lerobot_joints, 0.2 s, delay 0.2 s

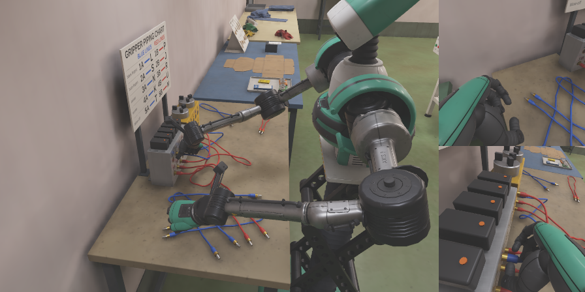R joints 52 2 -60 59 3 -104 149, 583 -87 105, 47 -1 -88, -13 -99 -5, 11, tips 17 29 107, 17 65 108, 7 44 70, -10 41 62, -22 39 56. L joints 70 92 -91 111 107 -26 11, 433 322 180, -1 -50 -87, -100 3 -1, 13, tips 18 -27 106, 17 -67 108, 6 -43 74, -10 -40 66, -22 -39 59. Torso joints 391. Base. Camera 237 953 818, 15 -84 -53, -98 -18 0
{"right_j1.pos": 52.3, "right_j2.pos": 1.7, "right_j3.pos": -59.8, "right_j4.pos": 59.3, "right_j5.pos": 2.8, "right_j6.pos": -104.2, "right_j7.pos": 149.1, "right_grip.pos": 11, "right_thumb_x.pos": 16.6, "right_thumb_y.pos": 28.9, "right_thumb_z.pos": 106.6, "right_index_x.pos": 17.4, "right_index_y.pos": 64.9, "right_index_z.pos": 108.0, "right_middle_x.pos": 6.7, "right_middle_y.pos": 44.3, "right_middle_z.pos": 69.6, "right_ring_x.pos": -9.7, "right_ring_y.pos": 40.9, "right_ring_z.pos": 62.1, "right_little_x.pos": -21.6, "right_little_y.pos": 39.5, "right_little_z.pos": 56.3, "left_j1.pos": 70.2, "left_j2.pos": 91.7, "left_j3.pos": -90.8, "left_j4.pos": 110.8, "left_j5.pos": 106.7, "left_j6.pos": -26.4, "left_j7.pos": 11.2, "left_grip.pos": 14, "left_thumb_x.pos": 17.6, "left_thumb_y.pos": -27.0, "left_thumb_z.pos": 106.0, "left_index_x.pos": 17.2, "left_index_y.pos": -66.9, "left_index_z.pos": 108.0, "left_middle_x.pos": 6.3, "left_middle_y.pos": -43.4, "left_middle_z.pos": 74.2, "left_ring_x.pos": -9.9, "left_ring_y.pos": -40.2, "left_ring_z.pos": 65.8, "left_little_x.pos": -21.7, "left_little_y.pos": -39.3, "left_little_z.pos": 59.2, "t1.pos": 390.8, "forward.pos": 0.0, "left.pos": 0.0, "turn_left.pos": 0.0}

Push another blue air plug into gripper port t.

{"right_j1.pos": 51.2, "right_j2.pos": 4.1, "right_j3.pos": -60.2, "right_j4.pos": 64.5, "right_j5.pos": 2.6, "right_j6.pos": -105.2, "right_j7.pos": 148.2, "right_grip.pos": 10, "right_thumb_x.pos": 17.2, "right_thumb_y.pos": 29.8, "right_thumb_z.pos": 106.3, "right_index_x.pos": 17.6, "right_index_y.pos": 64.6, "right_index_z.pos": 107.2, "right_middle_x.pos": 6.7, "right_middle_y.pos": 44.1, "right_middle_z.pos": 73.1, "right_ring_x.pos": -9.7, "right_ring_y.pos": 41.2, "right_ring_z.pos": 65.6, "right_little_x.pos": -21.6, "right_little_y.pos": 39.5, "right_little_z.pos": 58.3, "left_j1.pos": 70.2, "left_j2.pos": 91.8, "left_j3.pos": -90.8, "left_j4.pos": 110.9, "left_j5.pos": 106.6, "left_j6.pos": -26.4, "left_j7.pos": 11.4, "left_grip.pos": 14, "left_thumb_x.pos": 17.6, "left_thumb_y.pos": -26.8, "left_thumb_z.pos": 106.3, "left_index_x.pos": 17.1, "left_index_y.pos": -67.1, "left_index_z.pos": 108.1, "left_middle_x.pos": 6.2, "left_middle_y.pos": -43.4, "left_middle_z.pos": 74.1, "left_ring_x.pos": -9.9, "left_ring_y.pos": -40.2, "left_ring_z.pos": 65.6, "left_little_x.pos": -21.5, "left_little_y.pos": -39.3, "left_little_z.pos": 59.3, "t1.pos": 390.8, "forward.pos": 0.0, "left.pos": 0.0, "turn_left.pos": 0.0}
